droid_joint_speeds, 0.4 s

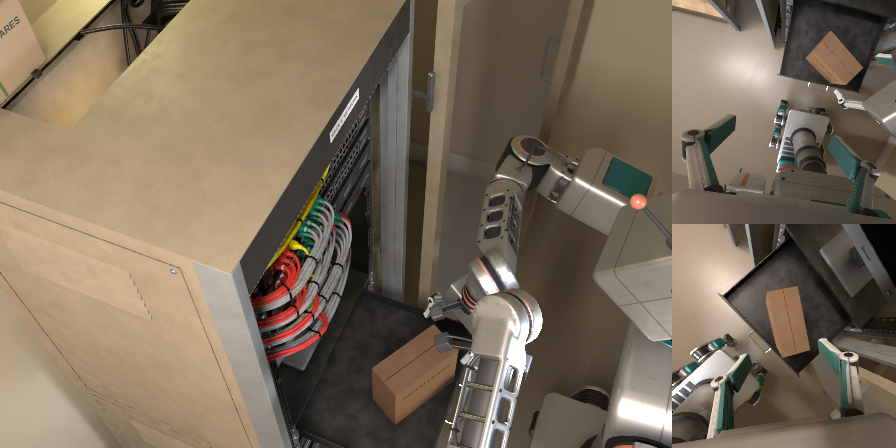R joints 111 6 -81 104 132 -123 -100, 477 39 308, 25 1 -97, 84 -49 21, 110. L joints 134 45 -75 119 -102 141 -150, 357 218 468, 0 0 -100, 0 -100 0, 144. Torso joints 209. Camera 319 782 1645, 29 -54 -79, -91 -41 -6

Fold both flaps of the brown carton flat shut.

done
